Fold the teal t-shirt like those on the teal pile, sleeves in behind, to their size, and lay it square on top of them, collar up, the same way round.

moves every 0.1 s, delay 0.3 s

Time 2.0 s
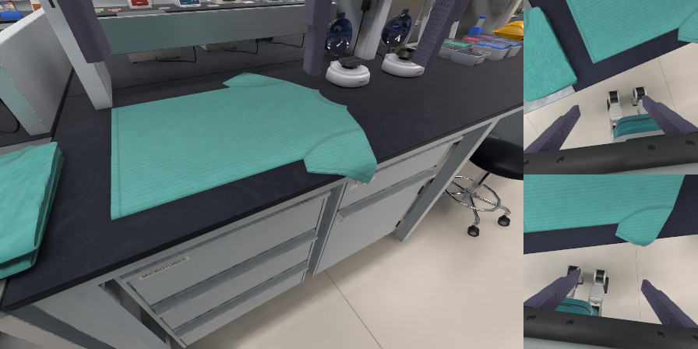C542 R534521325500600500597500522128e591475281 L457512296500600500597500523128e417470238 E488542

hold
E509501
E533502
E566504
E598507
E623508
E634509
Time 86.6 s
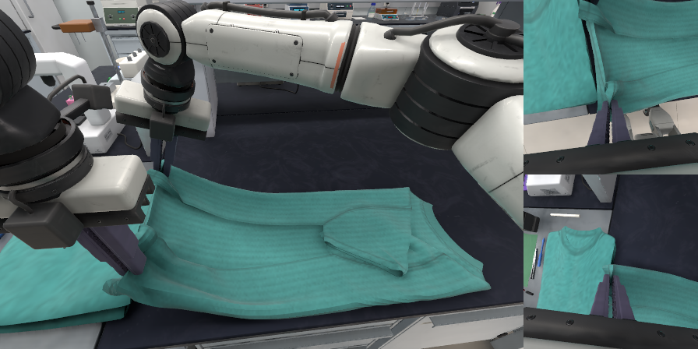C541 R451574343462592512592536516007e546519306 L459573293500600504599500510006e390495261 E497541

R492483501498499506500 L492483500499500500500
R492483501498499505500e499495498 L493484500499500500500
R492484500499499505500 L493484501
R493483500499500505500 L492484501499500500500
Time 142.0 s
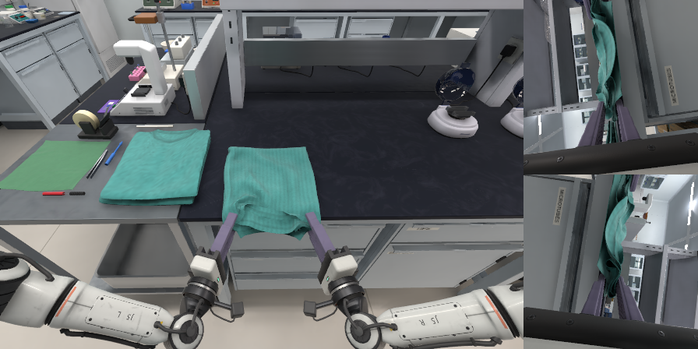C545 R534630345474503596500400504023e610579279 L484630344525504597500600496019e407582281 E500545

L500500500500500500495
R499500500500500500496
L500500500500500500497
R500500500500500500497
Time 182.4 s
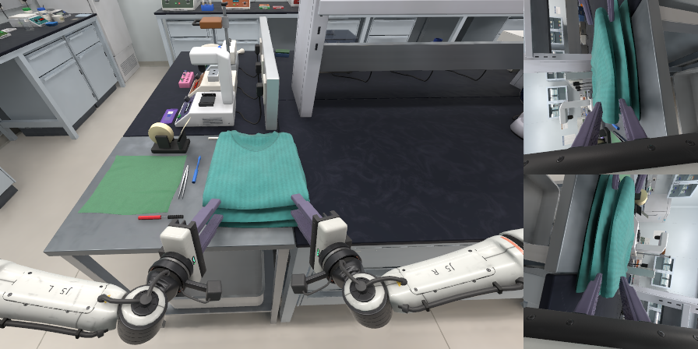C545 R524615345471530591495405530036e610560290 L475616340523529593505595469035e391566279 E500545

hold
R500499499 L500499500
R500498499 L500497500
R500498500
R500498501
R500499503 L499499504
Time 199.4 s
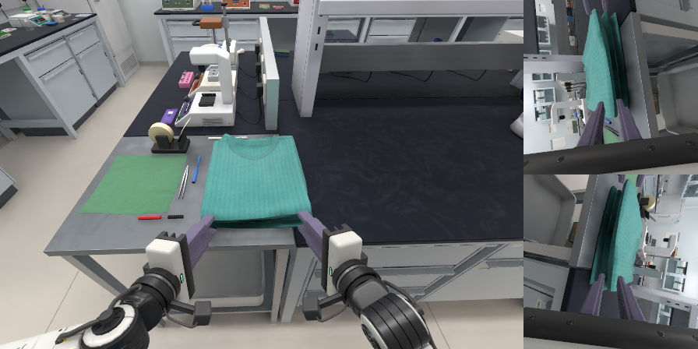C545 R529614333469541586493409541026e585610213 L471614329525540588502591458026e384584247 E500545

R523491502497494502500e545482514 L477490501496506497500
R525489502496493503500 L475488502496507497500
R528487502496493504500 L472488503496507496500
R530487503495492504500 L469488503496507496500
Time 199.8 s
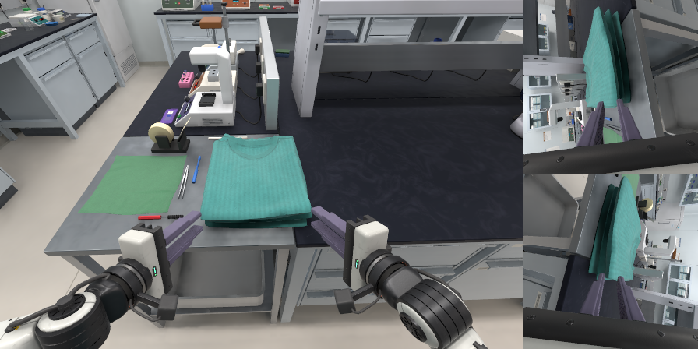C545 R537611334462543582492410543026e601605218 L463611330532543585502589454026e374568243 E500545

R532487503494492504500 L467487504495508496500
R532485504495492505500e549436510 L467486504495509495500
R530486504495492505500e540435508 L469486504496508495500
R529488505495493504500e525452505 L471488504496507495500
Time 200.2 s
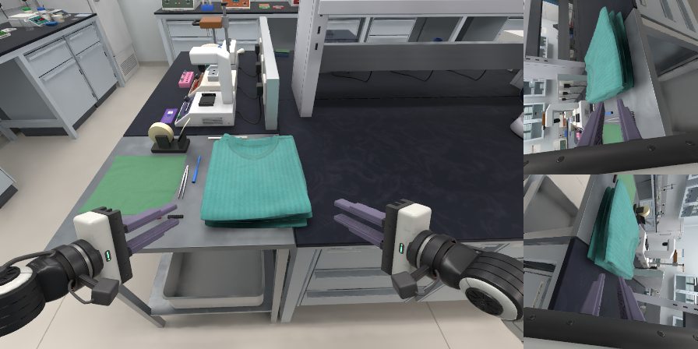C545 R550605335451547573492413549026e626585224 L450605331543546577502585448026e367545235 E500545

R521491504497495503500e509479501 L480491504497505496500
R508495502499498502500e502495499 L492496502
R501499500 L499499500500501500500
hold
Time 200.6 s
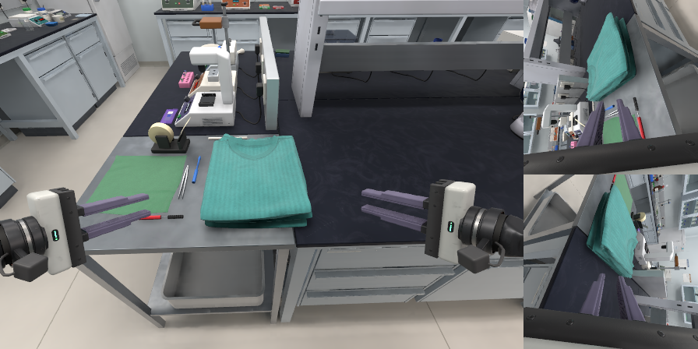C545 R562599337441548565491416554026e637565227 L438600332554547570503582443026e367531230 E500545

hold
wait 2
R505497500500499501540 L495497500500501500540
R510494500500498501540 L490494500500501499540
R512492500500498501540 L487492500500502499540
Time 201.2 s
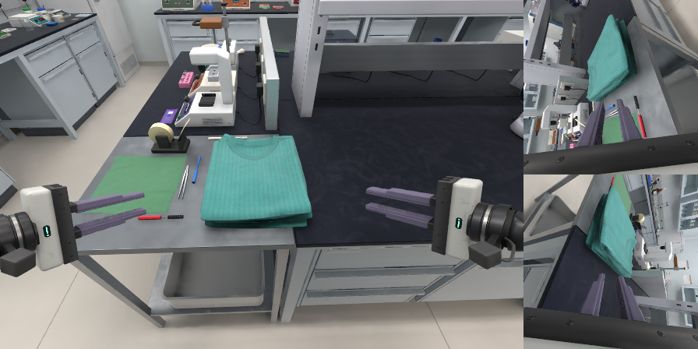C545 R562599337440547565492416554026e637565227 L437600333555547569502582443026e367531230 E500545

R513492500500498502540 L486492500500502499540e502488498
R513493500500498502540 L487493500500502498540e501489496
R511493501500498501524 L489493500500502498537
R506496501 L494496500
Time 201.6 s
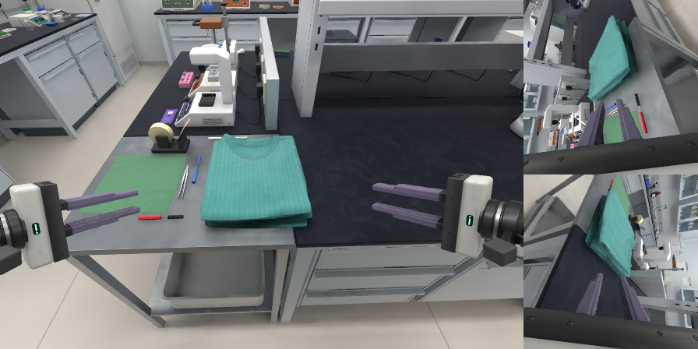C545 R567596337438546563492416554056e636566225 L433597333557546568502582443043e367527228 E500545

L498499500
L500500500
R500500500
hold
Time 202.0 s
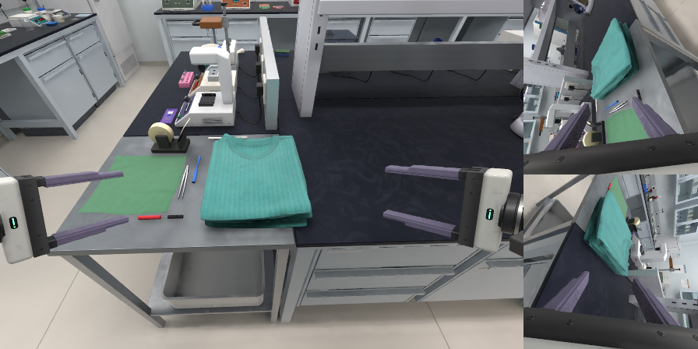C545 R571594338436545562492416553090e636567224 L429594332559545567502582443090e367525227 E500545

hold
hold
hold
hold
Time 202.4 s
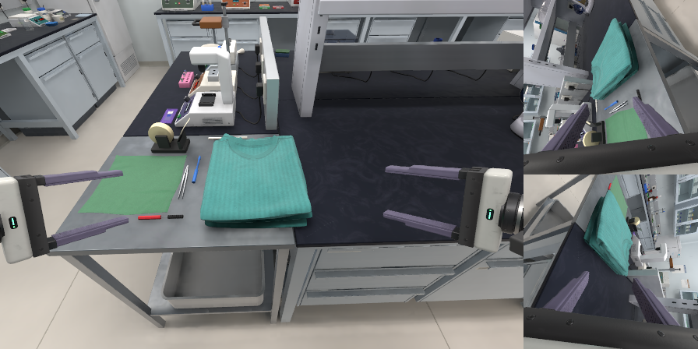C545 R571594338436545562492416553090e636567224 L429594332559545567502582443090e367525227 E500545

hold
hold
hold
hold
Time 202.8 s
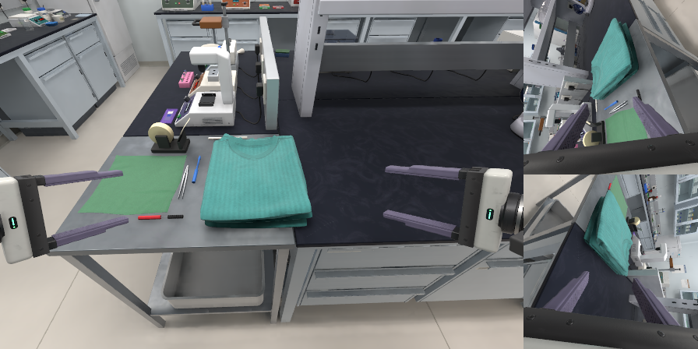C545 R571594338436545562492416553090e636567224 L429594332559545567502582443090e367525227 E500545

done
